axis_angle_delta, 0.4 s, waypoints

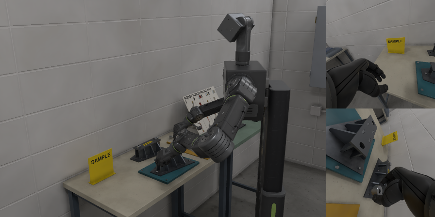R 390 -356 112, 24 -39 -89, 86 51 0, 12, tips 13 22 104, 13 56 105, 5 38 53, -9 35 47, -18 35 43. L 401 153 190, 7 -44 -89, -98 -19 1, 14, tips 13 -26 104, 20 -52 105, 5 -52 105, -9 -33 56, -18 -33 50. Base. Camera 196 1506 870, 14 -95 -29, -99 -14 -3

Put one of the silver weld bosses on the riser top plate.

right position: -1.1 10.0 2.6; rotation: 0.08 0.01 1.00 9.8; gripper: 0.0; thumb: 0.1 1.4 -0.4; index: 0.2 -1.4 -0.4; ring: 0.0 0.0 0.0; little: 0.0 0.0 0.0
left position: 0.0 0.0 0.0; gripper: 1.4; thumb: 0.0 0.0 0.0; index: 0.0 -0.1 0.0; middle: 0.0 0.0 0.0; ring: 0.0 0.0 0.0; little: 0.0 0.0 0.0
base: 0.0 0.0 0.0
